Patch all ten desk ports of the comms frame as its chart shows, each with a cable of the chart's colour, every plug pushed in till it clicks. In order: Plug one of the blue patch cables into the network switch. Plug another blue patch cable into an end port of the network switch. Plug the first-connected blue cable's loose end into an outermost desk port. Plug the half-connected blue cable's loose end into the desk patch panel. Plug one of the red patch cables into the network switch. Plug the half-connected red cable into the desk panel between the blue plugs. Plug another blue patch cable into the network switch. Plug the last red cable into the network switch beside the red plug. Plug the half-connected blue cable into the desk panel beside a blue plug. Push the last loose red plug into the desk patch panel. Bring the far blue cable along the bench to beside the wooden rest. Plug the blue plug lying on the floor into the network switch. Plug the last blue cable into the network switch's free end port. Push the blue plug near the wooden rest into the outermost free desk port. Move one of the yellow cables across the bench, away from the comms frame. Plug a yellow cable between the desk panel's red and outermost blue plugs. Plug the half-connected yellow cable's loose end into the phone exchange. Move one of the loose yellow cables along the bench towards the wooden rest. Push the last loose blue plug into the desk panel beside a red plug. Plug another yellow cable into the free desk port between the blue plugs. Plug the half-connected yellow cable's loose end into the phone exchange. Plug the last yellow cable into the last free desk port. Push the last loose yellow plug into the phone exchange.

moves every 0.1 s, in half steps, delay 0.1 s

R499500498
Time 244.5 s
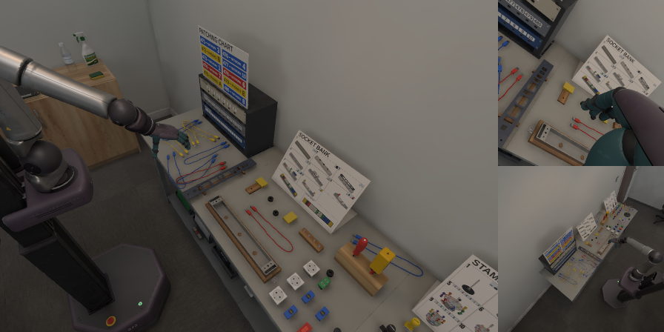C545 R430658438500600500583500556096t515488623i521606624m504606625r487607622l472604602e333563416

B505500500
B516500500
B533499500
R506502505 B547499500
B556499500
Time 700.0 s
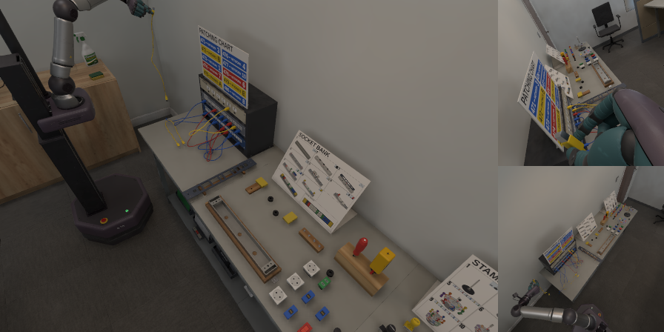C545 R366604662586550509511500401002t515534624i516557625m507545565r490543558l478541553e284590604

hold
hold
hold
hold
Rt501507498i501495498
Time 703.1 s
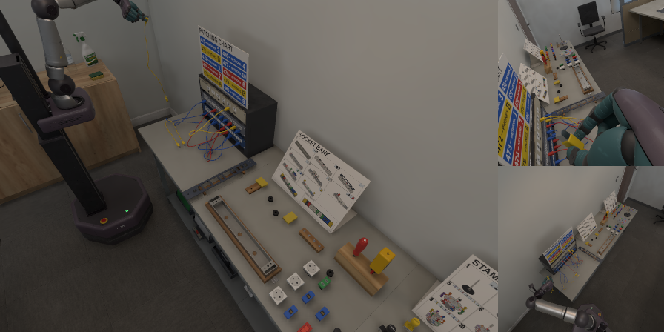C545 R366605630578563504506500400001t516535624i516558625m507545564r490542557l478542552e275582584

R513500373500502515500t501511496i502488496r499501499
R515500375500500513500t501513496i502487495
R519502374501498510500t501512496i502489496
R524504376500496508500t501510497i501490497
R528504375500496506500t502512496i502489496
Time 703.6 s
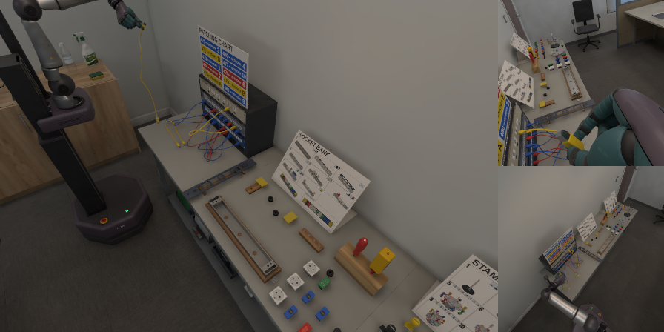C545 R369606604571570504506500400001t515535624i516557625m507545563r489543556l478542551e264580572

R531504376500494506500t501513496i502487495
R533504378499494504500t502514495
R535504379499492504500
R538506381499492504500
R540508382499492502500
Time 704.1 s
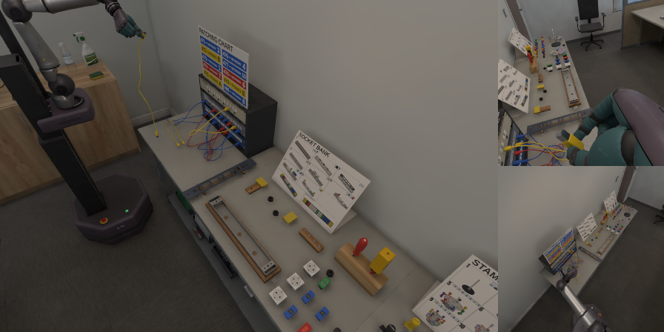C545 R377607578568573508511500401001t516535624i516557625m507545563r489543556l478542551e256580568

R542508381499492502500
R543510383498490501500
R545510383500490500500
R545510385500488500500
R545508389500490500500
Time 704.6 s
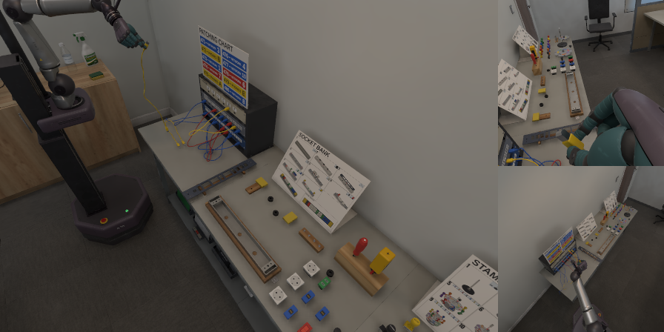C545 R386609553566574512518500402001t516536624i516557625m507545563r489543556l478542551e256580569

R543508398500490500500
R540508409500490500500
R535508421499492498500
R528506433499492498500
R524504445t501511497i502488496
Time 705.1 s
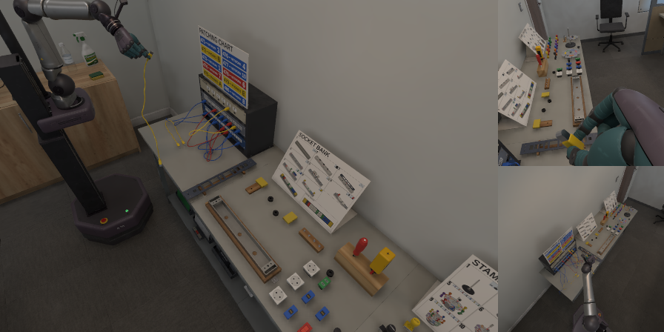C545 R395611533565574517525500403001t516536624i516557625m507545563r489543556l478542551e266580571

R517504458500496500500t500506498i501493497
R512502469t500505499i501494498r500500501l501500501
R505502482500498500500i501495498m499500501
Rr500499501
Rm500499502
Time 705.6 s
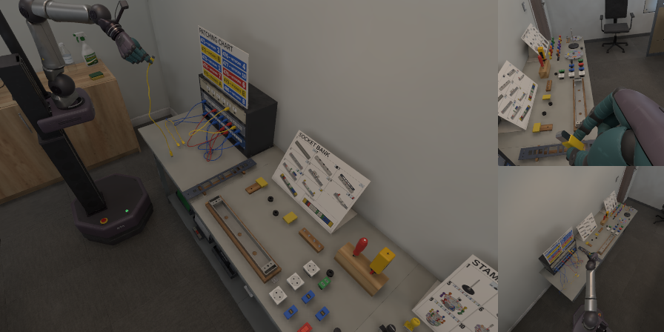C545 R399612525564575519528500404002t515534624i516557625m506545563r490543557l478542552e272580570

hold
R498498501
hold
hold
R498498501
